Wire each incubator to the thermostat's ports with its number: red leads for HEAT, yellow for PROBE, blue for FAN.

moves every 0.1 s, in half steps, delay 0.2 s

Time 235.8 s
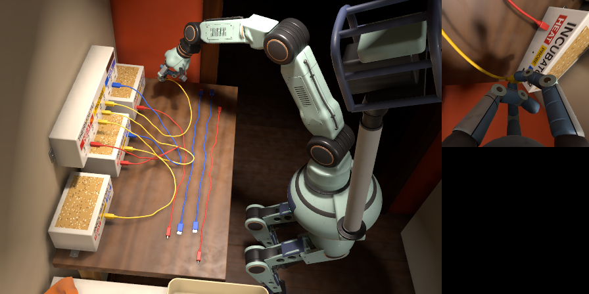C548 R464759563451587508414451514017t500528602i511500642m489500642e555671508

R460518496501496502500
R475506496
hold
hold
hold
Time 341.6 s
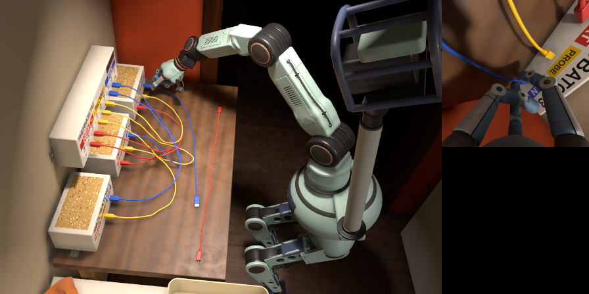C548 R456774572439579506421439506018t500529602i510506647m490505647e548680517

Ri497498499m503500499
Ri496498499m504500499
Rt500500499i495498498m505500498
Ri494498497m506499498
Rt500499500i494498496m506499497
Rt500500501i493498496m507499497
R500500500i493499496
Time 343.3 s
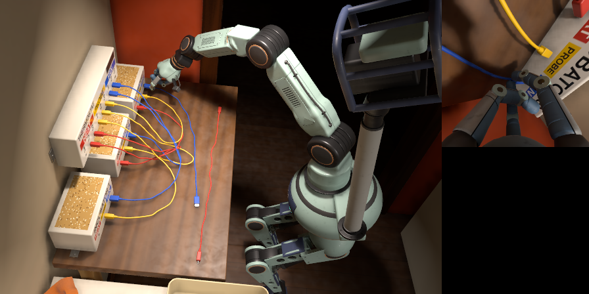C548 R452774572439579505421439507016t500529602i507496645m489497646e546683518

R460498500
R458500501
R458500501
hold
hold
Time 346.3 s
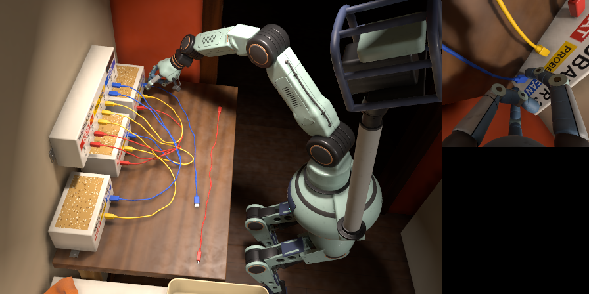C548 R454771572439579505421439506038t500529603i523514647m477513647e549680516

R538414488499480498500
R540406481500474496500
R541406472500470496500
R542412459499466498500
R541430438499464498500
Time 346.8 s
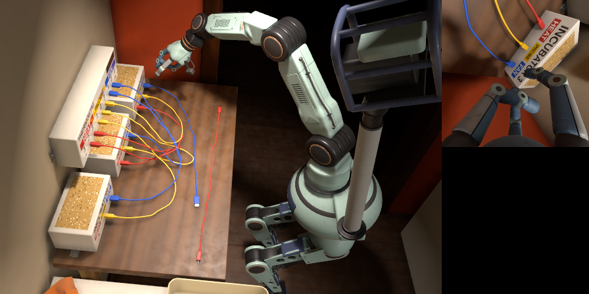C548 R465748567440580494421440490038t500529603i523513647m477513647e559670511

R537452418500464496500
R532474403500466496500
R526490398501468497500
R525498395499468498500
R527500394499468496500
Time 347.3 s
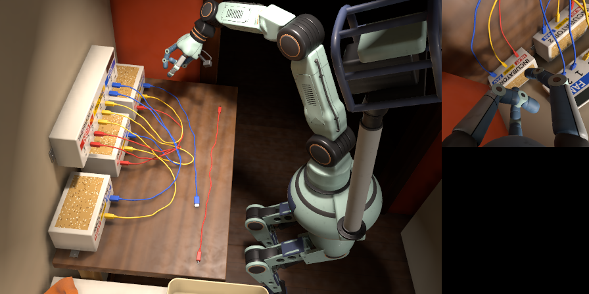C548 R474736545447581477426442465038t500529603i523513647m477513647e568662500

R525500395500470496500
R525500395501470497500
R525500395501470497500
R525500395501470497500
R524500393499470498500
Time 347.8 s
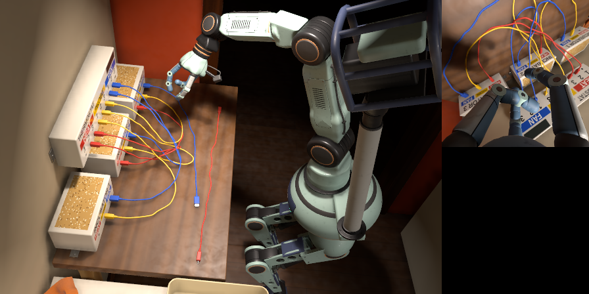C548 R482736515457583464438444445038t500529603i523513647m477513647e576657489

R525500397499470498500
R525500397501468497500
R525500395501470497500
R525500395501470497500
R525500395501470497500
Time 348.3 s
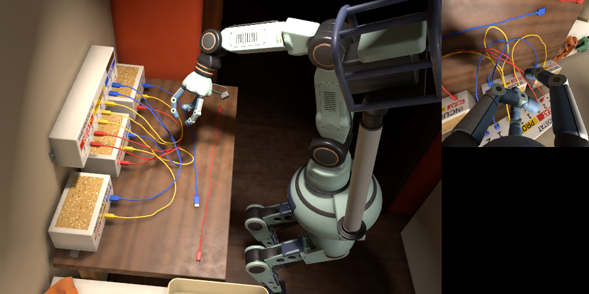C548 R489736486470584455455446429038t500529603i523513647m477513647e584654483

R525502395501470497500
R523508397499470498500
R523528406500466500500
R519554418502464499500
R511580443502466499500
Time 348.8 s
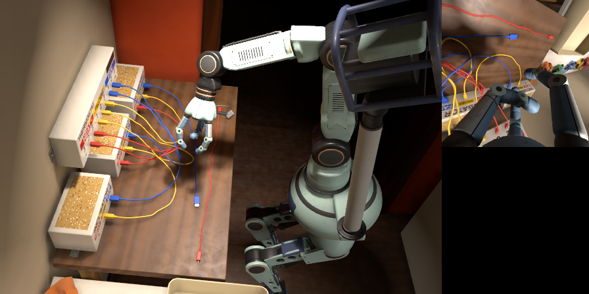C548 R497739458485585450477448418038t500529603i523513647m477513647e586653481

R506598464502468499500
R503604480502470499500
R502598489502476499500
R500578496500486500500
R499550498
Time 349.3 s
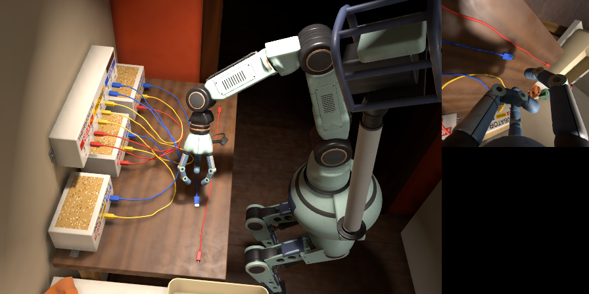C548 R500764448501587450501450413038t500529603i523513647m477513647e569659481

R502524499
hold
hold
hold
hold
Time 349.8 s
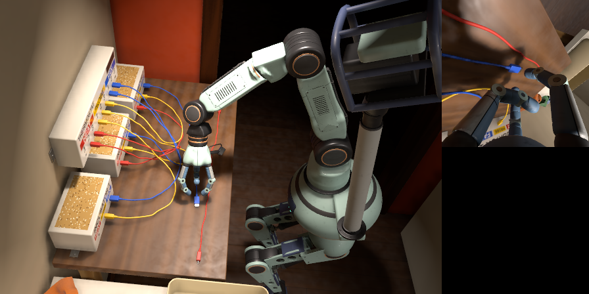C548 R500771448502586450503450414038t500529603i523513647m477513647e565661481

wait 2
R501514502500498500500
R503526501
R501532502502498499500
R500530500
R502524499
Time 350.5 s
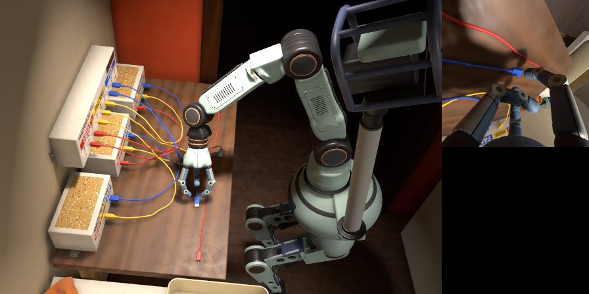C548 R500776448503587450504450413038t500529603i523513647m477513647e562662481

R502516499
R501508502
hold
R500500500
hold
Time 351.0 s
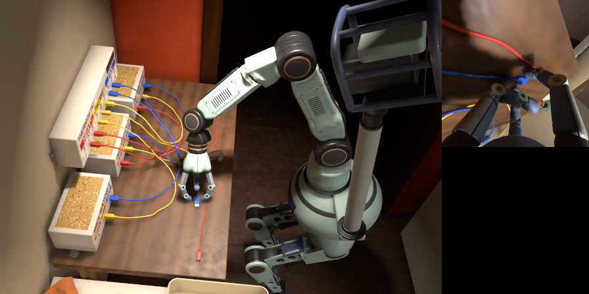C548 R500779448503587450504450413038t500529603i523513647m477513647e560663481

Ri492495500m508496500
Ri484490495m517491495
Ri481489490m520489490
Ri481488488m519488488
Ri480490487m520490487
Ri479494487m521494487
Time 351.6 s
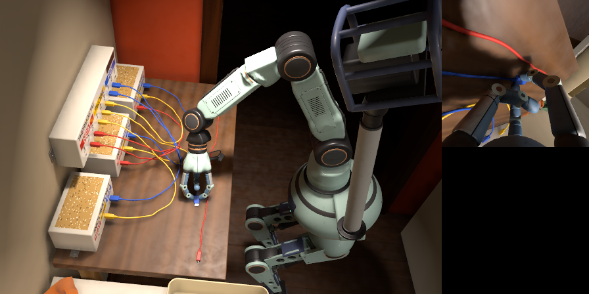C548 R500779448503587450504450413023t500529603i514505644m486505644e560663481

Ri478497487m522497487
Rm522498487
Ri478498488
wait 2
R500488500
R500472500
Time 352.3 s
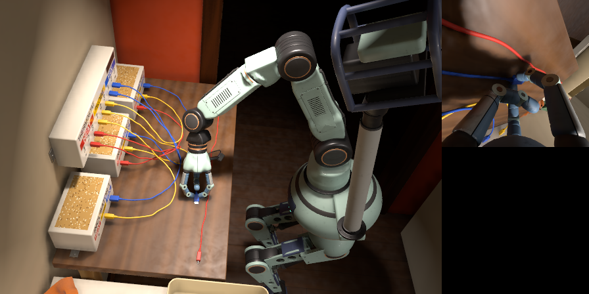C548 R500779448503587450504450413021t500529603i514502643m487502642e560663481

R500456500
R501442502500502500500
R500424504500514500500
R498406507500526500500
R497396510498534501500
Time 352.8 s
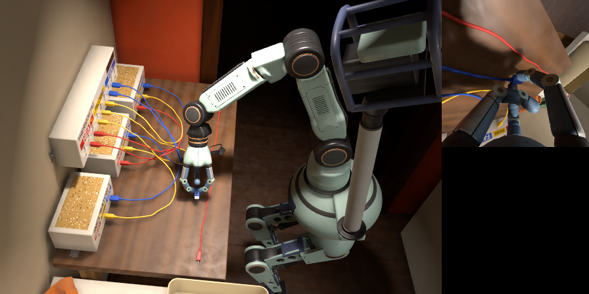C548 R500768449502587451503451413021t500529603i514502643m487502642e569659481

R497398514498536501500
R491410527500536500500
R483424540499538498500
R474440557499538498500
R469456571500538500500
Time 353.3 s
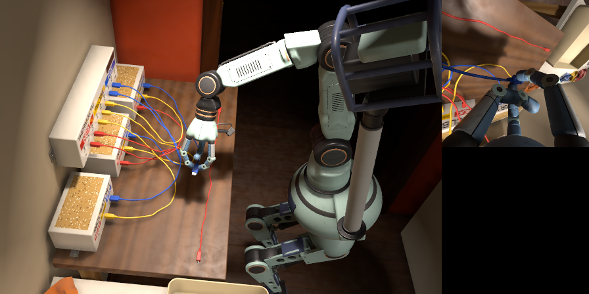C548 R498742454485587453475450417021t500529603i514502643m487502642e588653481

R461470585500538500500
R458478593500536500500
R457482595500536500500
R457484595502538499500
R457484595503538501500
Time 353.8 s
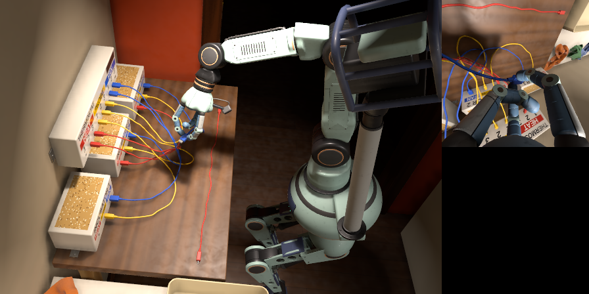C548 R487732475470586460447450432021t500529603i514502643m487502642e587653481

R457484595503538501500
R457482595500538500500
R457480595500538500500
R458470593503538501500
R459460586503538501500
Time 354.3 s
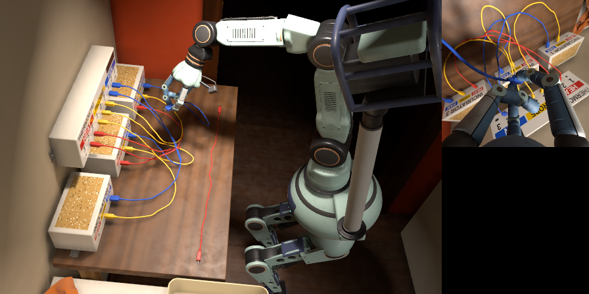C548 R475727502458587473426450455021t500529603i514502643m487502642e579655485

R455456581500538500500
R450458578500538500500
R441472571503536501500
R432484564503536501500
R423494557501536502500
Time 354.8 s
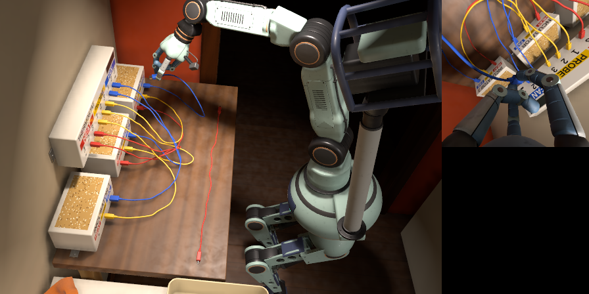C548 R462716526452587490415451483021t500529603i514502643m487502642e568660492

R423504552501532502500
R435524537501522502500
R450542521501512502500
R465542509
R477536502
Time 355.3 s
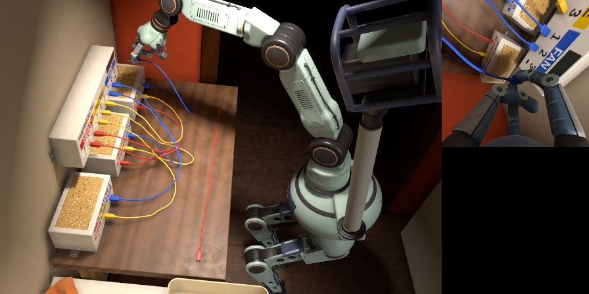C548 R443719539450587504413450506021t500529603i514502643m487502642e551671500

R489520500
hold
R500500500
hold
hold
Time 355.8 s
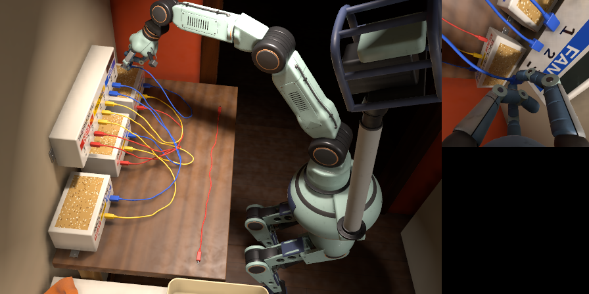C548 R439725540450587504414450507021t500529603i514502643m487502642e549673500

hold
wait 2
R497510493501500502500
R492522484500500504500
R488530474500500506500
R486534473501500508500
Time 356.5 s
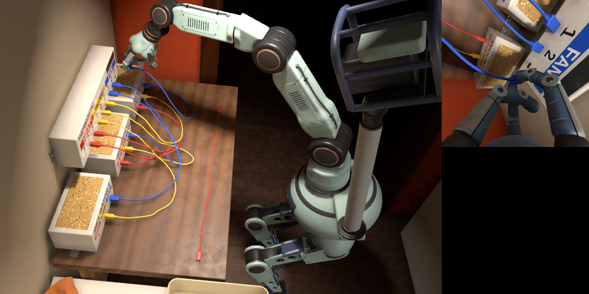C548 R438727538449586504415448507021t500529603i514502643m487502642e549672499

R487526483
R489514493
R493506498
R496502500
R496500501
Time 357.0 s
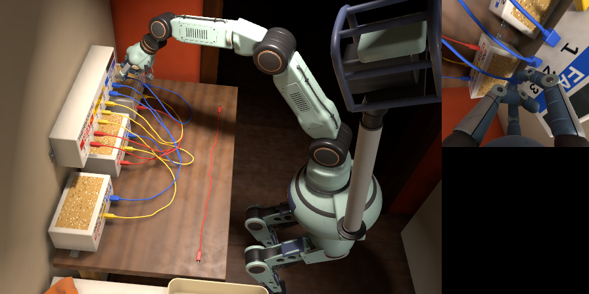C548 R435733534446584505416445506021t500529603i514502643m487502642e549672498

R494500502
hold
R496500500
R494500500
R492500501
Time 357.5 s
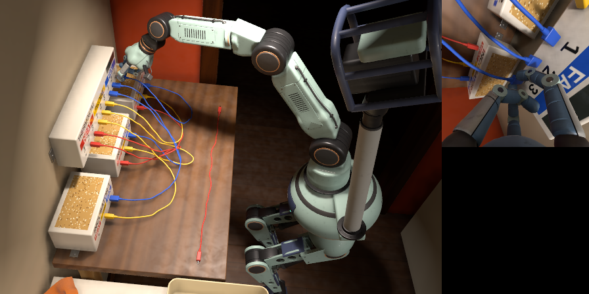C548 R434733534446584505416445506021t500529603i514502642m487501642e548673498

R490500502
R489502500
hold
hold
R494502502
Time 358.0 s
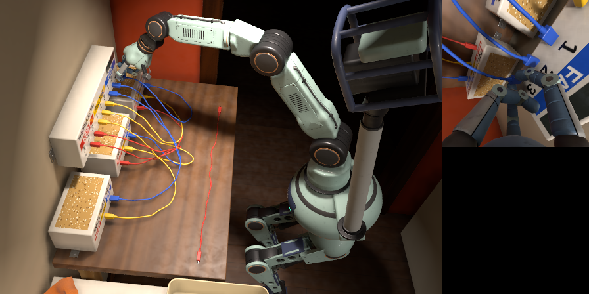C548 R433732534446584505416445506021t500529603i514500642m487499641e547674499

hold
hold
hold
hold
R492504501500498506500
R490506502500498511500
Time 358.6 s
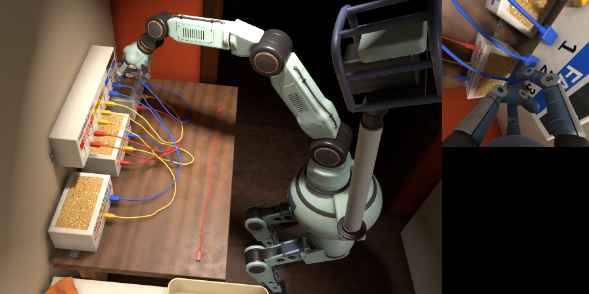C548 R433732534446584504416445506021t500529603i514500642m487499641e547674499

R486506503499498509500
R482504503
hold
hold
hold
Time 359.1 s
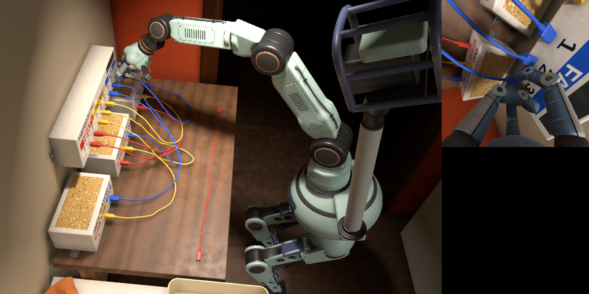C548 R431733535441581503419441505021t500529603i514496640m487497640e548674499

R496506501
R502504499
R502504499
hold
hold
hold
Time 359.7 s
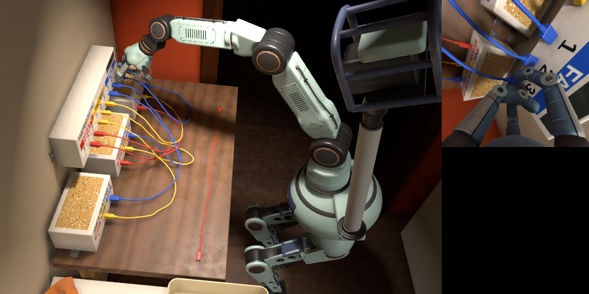C548 R432733534441581503420441505021t500529603i514498641m487498641e549673498

Rt500498501i486501494m514501494
Rt500499500
hold
Rt500500498
hold
Rt500499500i491501497m508501497
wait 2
Rt500500499i502501500m498501500
Ri501502500m499502500
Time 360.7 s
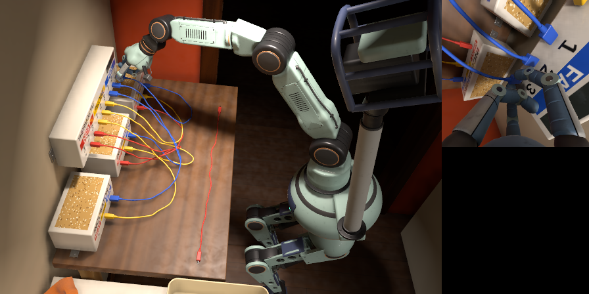C548 R432733535441581503420441505020t500527602i514498641m486498641e549673498

Rt500500498i501503500m499503500
Ri500504500m500504500
Rt500500498i501504500m499504500
Rt500501499
Ri502501500m498501500
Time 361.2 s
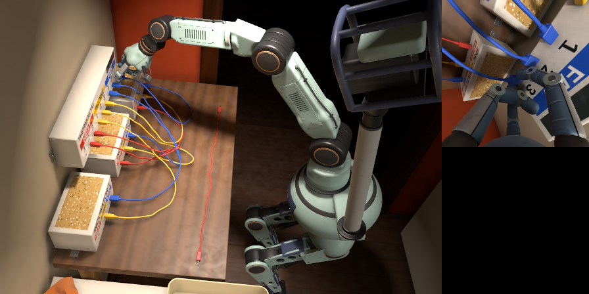C548 R432733535441581503420441505023t500527600i516502641m484502641e548673499

Rt500499500m498500500
Ri503504502m497504502
Ri502505502m498505502
Rt500500499i500504502m500504502
Rt500500498i499504501m501503501
R502500499t500502503i501504504m499504504
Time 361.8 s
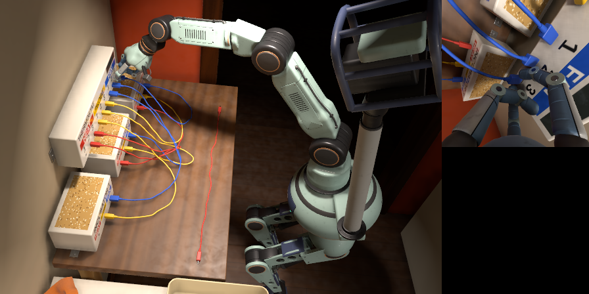C548 R432733535441581503420441505028t500526599i519506643m481507643e548673499

R506496500i501503503
R513494500500502500500i501502502
R525502499501504502500
R533510498501504504500
R529510498
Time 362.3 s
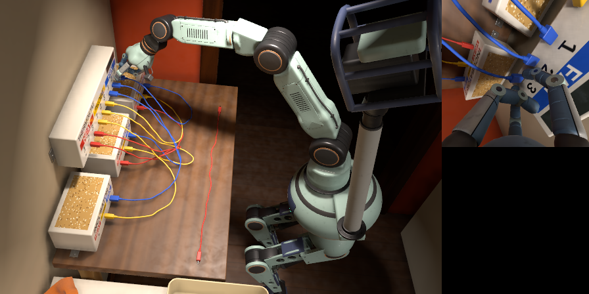C548 R435733534440580504420440506033t500528602i520511646m480511647e551671497

R517508500
R506506500
hold
R500500500
hold
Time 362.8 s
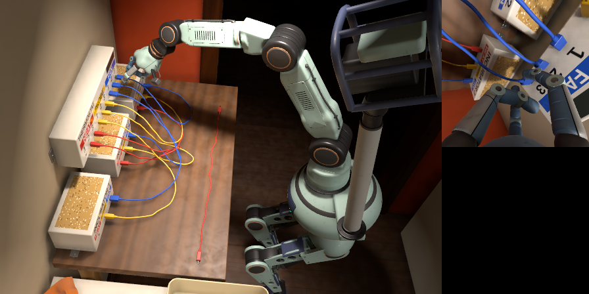C548 R439735534440580505421439507033t500528602i520511646m480511647e555668496

hold
hold
Ri489494500m511494500
hold
hold
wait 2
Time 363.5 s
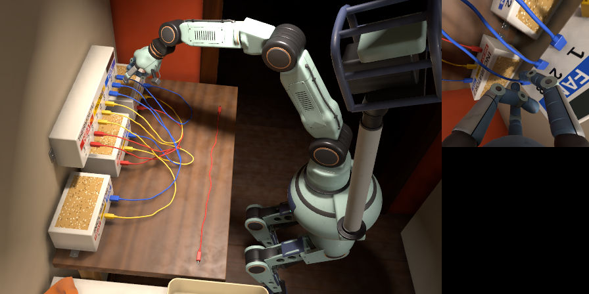C548 R439735534440580505421440507019t500528602i511506647m489506647e555668496

Ri497498499m502499499
Ri495497499m503498499
Ri494497499m505498498
Rt500500499i493497498m506498498
Rm507498497
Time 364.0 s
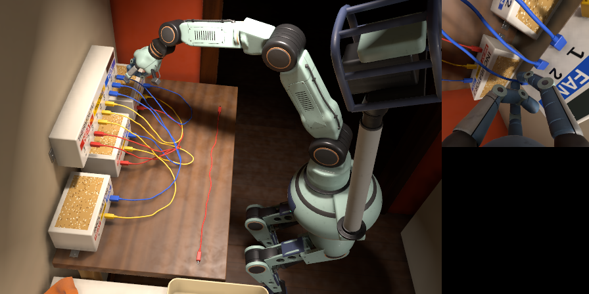C548 R439735534440580505421439507017t500528602i509505647m490505647e555668496

Ri494498496m508498497
hold
R500500500
R496500500
R490500502
R485496501
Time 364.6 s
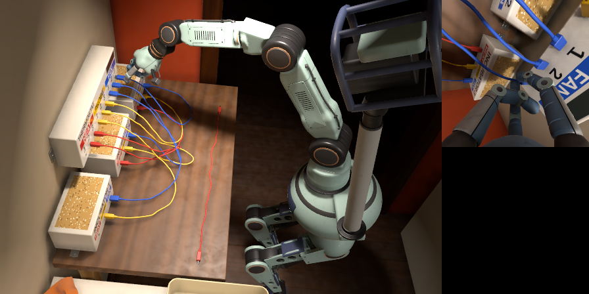C548 R439735534440580505421440507016t500528601i509504647m492504647e554668496

R485494499
R482496498i499506501m500506501
R478498500i498512502m499512501
R475498501i497519503m500518501
R472496500i499522504m500522502
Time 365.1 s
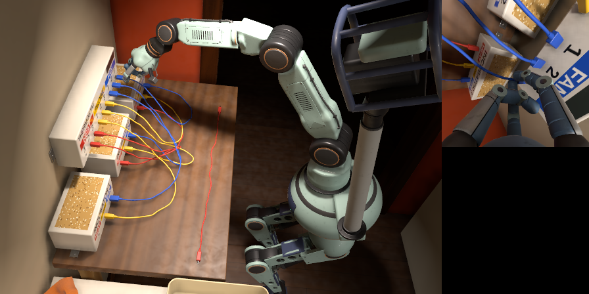C548 R436734534440580505420440507015t500528601i510498645m491498646e552670497

R470498500t500500501i502523505m499522503
R465500503i504525506m498523505
R460500502
R456500502
hold
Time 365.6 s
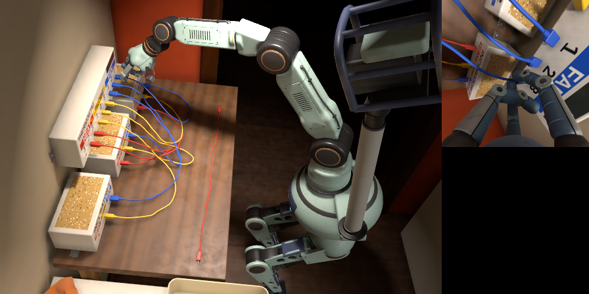C548 R435733534441581505420441507017t500528602i509496644m489497643e550672498

hold
Ri501522506m504519506
Rt500500499i506525508
Ri511528509m503520506
Ri514529510m498522508
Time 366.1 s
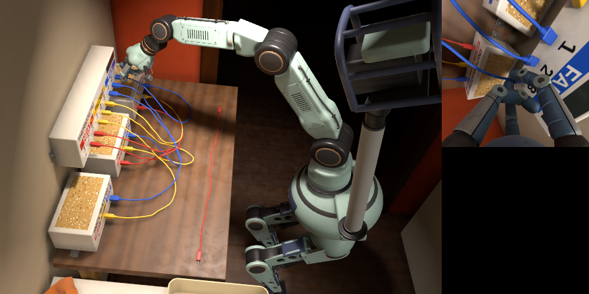C548 R433732534441581505419441507021t500528602i510490642m490491642e549673498

R470508499t500500501m494525509
R478510498i514529510m489528510
R489510498
R497512497
R506510498i488495495m499522506
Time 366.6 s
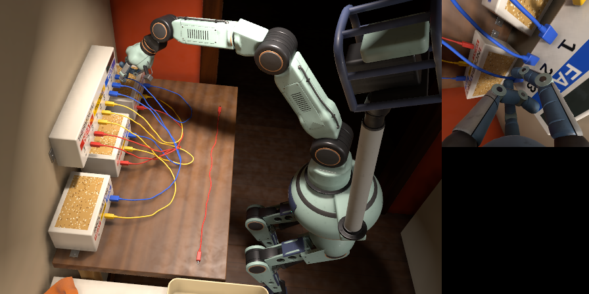C548 R433732534441580505420440507027t500528602i520511651m490491642e550672498

R508506499501500502500i482487493m509516499
R506500500i481486492m509497497
Rt500500499m511487494
Ri489494494m512484492
Ri490496495m513487493
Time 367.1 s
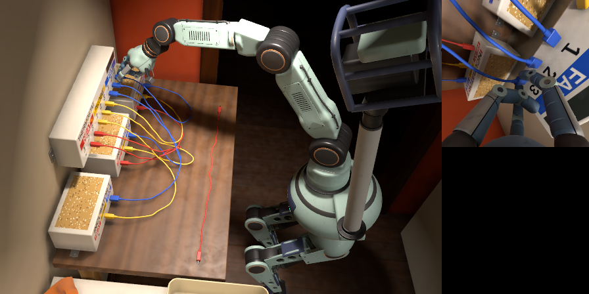C548 R434734534439579506421439507026t500528602i513507649m485514650e551670497

R502500499t500500501m513494494
Ri489496495m512497495
Ri489495495
Rm511498496
hold
Ri497499498m502500499
Ri506504500m497502500
Ri509505500m496502500
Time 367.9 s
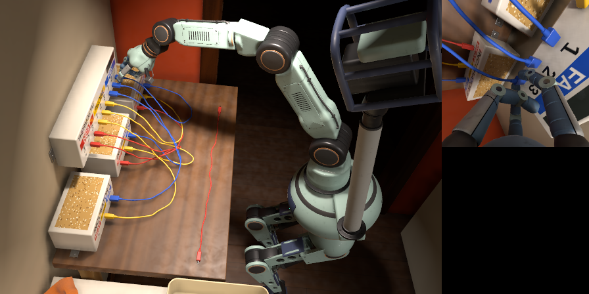C548 R434734534439579506421439507024t500528602i514506648m485509649e551671497

Ri511506500
Ri503502500m499500499
Ri498500499
Ri493498499m501499499
Ri495499499m500500499
